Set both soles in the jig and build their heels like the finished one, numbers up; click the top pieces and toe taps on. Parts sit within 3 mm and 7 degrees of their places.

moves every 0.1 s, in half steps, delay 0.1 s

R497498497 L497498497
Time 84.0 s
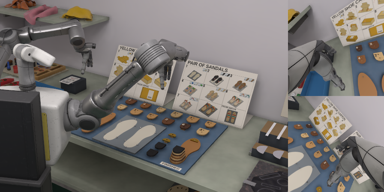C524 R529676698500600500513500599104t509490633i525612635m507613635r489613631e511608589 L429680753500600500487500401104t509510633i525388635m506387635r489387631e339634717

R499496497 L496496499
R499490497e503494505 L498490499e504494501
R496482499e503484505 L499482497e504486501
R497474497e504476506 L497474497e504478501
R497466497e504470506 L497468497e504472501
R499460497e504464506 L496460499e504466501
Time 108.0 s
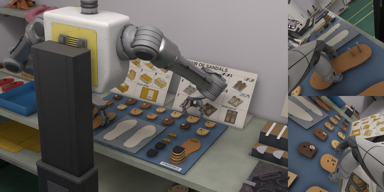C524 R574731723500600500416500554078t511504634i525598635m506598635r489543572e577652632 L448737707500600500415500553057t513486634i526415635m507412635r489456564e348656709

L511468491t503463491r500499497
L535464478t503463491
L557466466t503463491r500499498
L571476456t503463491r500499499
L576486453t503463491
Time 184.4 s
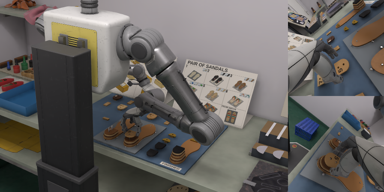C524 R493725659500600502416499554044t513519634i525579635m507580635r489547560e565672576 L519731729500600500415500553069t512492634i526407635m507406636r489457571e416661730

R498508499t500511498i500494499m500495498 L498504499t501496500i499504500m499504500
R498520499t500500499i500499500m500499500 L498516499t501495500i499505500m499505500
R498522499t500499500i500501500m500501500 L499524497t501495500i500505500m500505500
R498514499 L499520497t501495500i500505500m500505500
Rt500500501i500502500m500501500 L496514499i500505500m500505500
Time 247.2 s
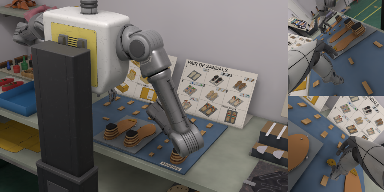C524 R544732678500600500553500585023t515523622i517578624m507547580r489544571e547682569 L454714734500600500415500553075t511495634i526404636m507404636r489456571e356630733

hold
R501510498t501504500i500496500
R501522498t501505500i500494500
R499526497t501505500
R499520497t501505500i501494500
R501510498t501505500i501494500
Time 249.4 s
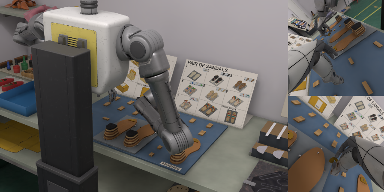C524 R527730690500600500553500585007t517533623i518566624m507547572r489545563e537689584 L454714734500600500415500553075t511495634i526404636m507404636r489456571e356630733

R455504530500498500500e472510541
R474508517e481506525
R487510506t501510497m500502499r500501499e490502511
R496508501e496500505
hold
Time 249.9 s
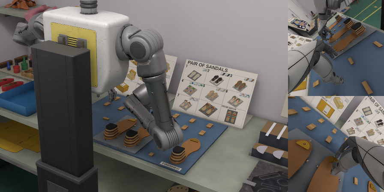C524 R517732698500600500553500585007t517533623i518566624m507547568r489546561e530691593 L454714734500600500415500553075t511495634i526404636m507404636r489456571e356630733

hold
hold
R503502497501502503500t502517493i503484492m500499501r500499501
R505504497504504506500t502521491i504480489m500499502r500499502
R504506499504506506500t502522491i504479489
R503506499504506506500t502523490i504479488
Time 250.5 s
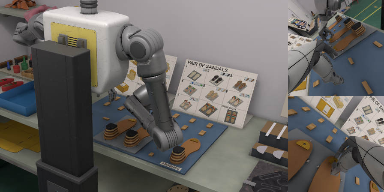C524 R517733698498600501554500584007t517534623i518566624m507548569r489546561e530691592 L454714734500600500415500553075t511495634i526404636m507404636r489456571e356630733

R501504498t503524490i505478488m500500501
R501506496t503524490i505477487
R501508498t503525489
R501508498t503525489i505476486
R501510498t503526488i505475485
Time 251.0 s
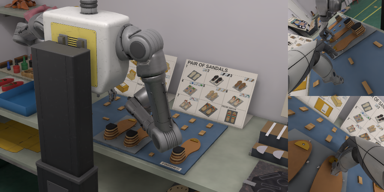C524 R517735699496600503556500583007t517534623i518566625m507548570r489546562e529692591 L454714734500600500415500553075t511495634i526404636m507404636r489456571e356630733

R501512496t503527488m500500499
R501516496t503528487i505474484
R501520498t503528488r500500499
R501524498t503529487i504473483
R501528496t503530487i505473483m500500499
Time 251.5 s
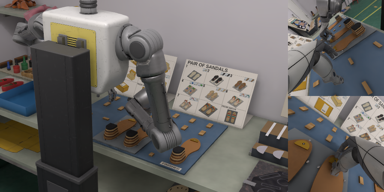C524 R517736699496600504556499583008t517533622i519566624m507548570r489546562e529692591 L454714734500600500415500553075t511495634i526404636m507404636r489456571e356630733

Rt503531487i505472483r500501499
R499524496t504532487i505472483
R499516496t504533487m500501499
R499508496t504533487i506471482
R499502496t504533486
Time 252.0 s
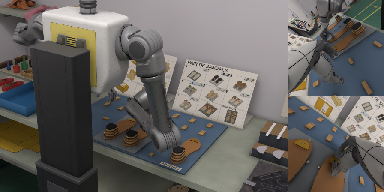C524 R517736699496600504556499583008t517532622i519565623m507548569r489547561e529692591 L454714734500600500415500553075t511495634i526404636m507404636r489456571e356630733

R499498496t504533485i506471481
R501498496t504533485
Rt504533485
Rt504533485
Rt504533485
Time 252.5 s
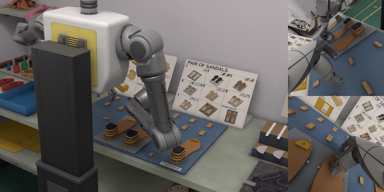C524 R517736699496600503556500583008t517533623i519566624m507549568r489547561e529692591 L454714734500600500415500553075t511495634i526404636m507404636r489456571e356630733

Rt504532484
Rt504532484i506470479
Rt502517494i503483492
R501500496t500501500i499500500
Rt500499500i500501500
R501502498i499501500
Rt500498500i500502500e507498504
R499498497t500498500
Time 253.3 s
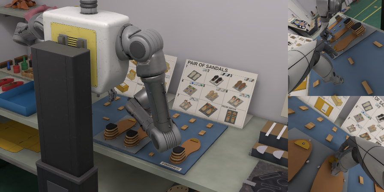C524 R517736699496600503556500583008t517533623i519566624m507549568r489547561e528692591 L454714734500600500415500553075t511495634i526404636m507404636r489456571e356630733

R500488494t499495500i499507500m500500501r500500501
R504470489t499493499i499508499m500499505r500498505
R509454471t498491499i498510499m500498508r500499506
R515444446t498491499i498509499m500498508r500499506
R519440428t498490503i498510502m500500506r500499505e522490444
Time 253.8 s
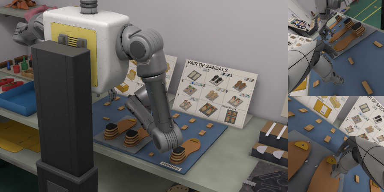C524 R518730696496600503556500583019t516526622i518575624m507548573r489545565e530691588 L454714734500600500415500553075t511495634i526404636m507404636r489456571e356630733

R521444416t498490506i499510505m500500504r500498504e525484435
R523450411t498491507i500510507m500500503r500499503e523480428
R525454409t499495504e523476423
R524456411i500503503r500500501e521472423
R524456413t500499501e519466420
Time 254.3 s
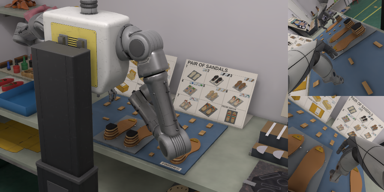C524 R524716674496600504556499583040t513512629i516590630m507547580r489544571e536687569 L454714734500600500415500553075t511495634i526404636m507404636r489456571e356630733

R522462419e518462424
R520470426e516462432
R514484444e511468445
R510500463
R504506480
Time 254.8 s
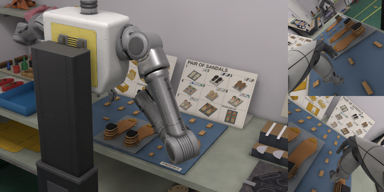C524 R529707654496600504556500583041t512511630i516591632m507547580r489544571e540677548 L454714734500600500415500553075t511495634i526404636m507404636r489456571e356630733

hold
R501500496
hold
hold
hold
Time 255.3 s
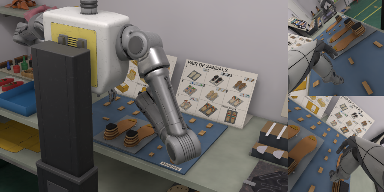C524 R530708652496600503556500583041t512511630i516591632m507547580r489544571e540675545 L454714734500600500415500553075t511495634i526404636m507404636r489456571e356630733

hold
hold
hold
hold
hold
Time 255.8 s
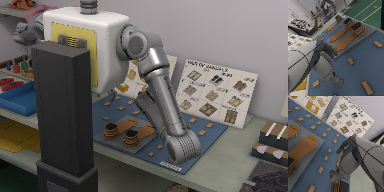C524 R530708652496600503556500583041t512511630i516591632m507547580r489544571e540675545 L454714734500600500415500553075t511495634i526404636m507404636r489456571e356630733

done
